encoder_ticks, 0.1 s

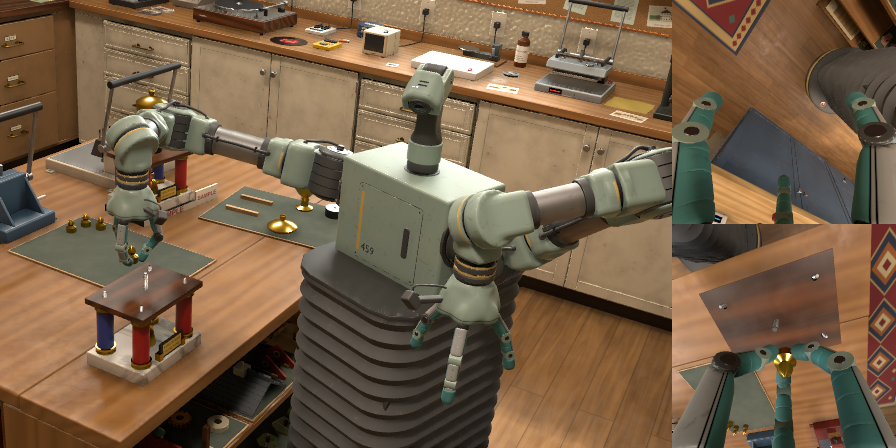R joints 102 60 -87 107 -125 127 -150, 452 -339 219, 0 0 -100, 89 -46 0, 19, tips 0 -16 146, 15 9 146, -17 9 146. L joints -2 130 12 122 -78 90 -84, 327 363 302, 0 0 -100, 0 -100 0, 142, tips 0 82 147, 71 -41 147, -71 -41 147. Torso joints 305. Base. Camera 1268 1001 1019, -65 -64 -41, -73 68 9
3212,2732,1062,3260,622,3493,337,19,0,-16,146,15,9,146,-17,9,146,2021,3530,2185,3439,1163,3076,1090,142,0,82,147,71,-41,147,-71,-41,147,305,0,0,2048

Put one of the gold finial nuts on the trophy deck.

3201,2611,1049,3230,652,3441,206,4,0,-8,142,5,3,140,-6,3,140,2022,3530,2184,3439,1163,3076,1090,142,0,82,147,71,-41,147,-71,-41,147,305,0,0,2048
